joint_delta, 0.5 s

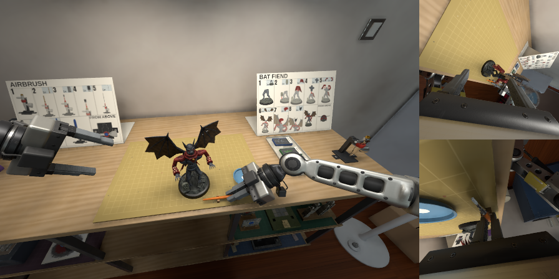R joints 55 54 -80 112 106 -46 120, 353 -68 23, -10 75 -65, -99 -13 0, 8. L joints -21 72 36 128 105 -71 -119, 363 278 196, 39 -59 -71, 38 -60 71, 85. Torso joints 391. Base. Head 0 40. Camera 125 0 454, 76 0 -64, 0 -100 0

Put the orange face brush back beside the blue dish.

R548491462520437490579515 L499498499500498501498500 T502 B500500500
